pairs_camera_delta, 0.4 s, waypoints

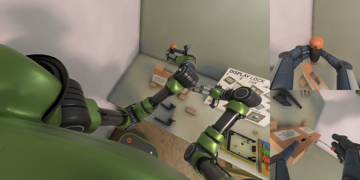R 357 -5 677, -78 -22 59, -56 -17 -81, 90, tips 0 -54 145, 12 53 147, -12 53 146. L 216 -220 634, -30 -65 70, 95 -27 15, 25, tips 0 22 144, 12 -21 146, -12 -21 146. Base. Camera 825, 0 -48 -88

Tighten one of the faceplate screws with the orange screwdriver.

R: position x=-1 y=+0 z=-1 rotation rx=+0.0 ry=+0.1 rz=+0.0 grip=-1 thumb thumb_x=+0 thumb_y=+0 thumb_z=+0 index index_x=+0 index_y=+0 index_z=+0 middle middle_x=+0 middle_y=+0 middle_z=+0 | L: position x=+0 y=+0 z=-2 rotation rx=+0.0 ry=-1.3 rz=-2.6 grip=-15 thumb thumb_x=+0 thumb_y=-29 thumb_z=-14 index index_x=+0 index_y=+24 index_z=-11 middle middle_x=+0 middle_y=+24 middle_z=-10 | base forward=+0 left=+0 turn_left=+0.0
